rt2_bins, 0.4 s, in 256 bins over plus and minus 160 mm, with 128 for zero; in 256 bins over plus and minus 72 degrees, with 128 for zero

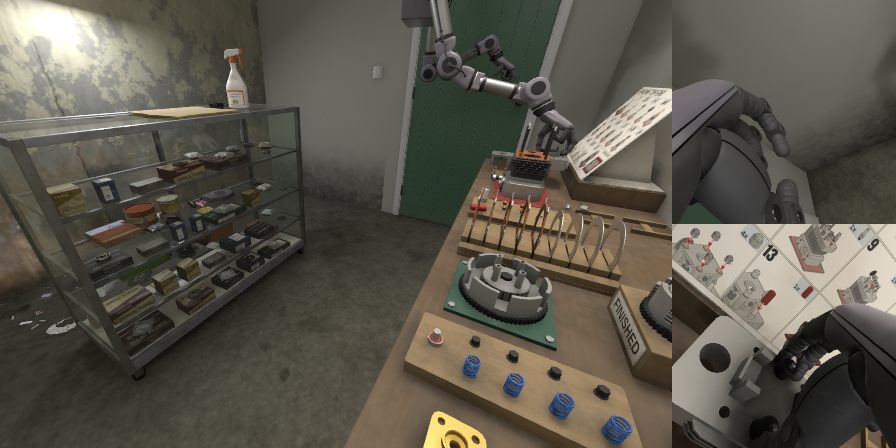R 544 -355 918, -1 -12 -99, 98 -19 1, 64, tips 15 7 125, 24 91 125, 5 82 125, -12 43 56, -28 40 51. L 429 316 1120, 0 0 -100, -100 0 0, 10, tips 16 -29 108, 22 -64 110, 5 -44 74, -11 -40 66, -27 -38 59. Base. Camera 153 -1586 1143, -30 84 -46, 94 34 1

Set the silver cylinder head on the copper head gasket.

0 129 128 128 128 128 128 124 128 128 128 128 128 128 128 128 128 128 128 128 128 128 128 128 128 128 128 128 128 229 128 128 128 128 128 128 128 128 128 128 128 128 128 128 128 128 128 128
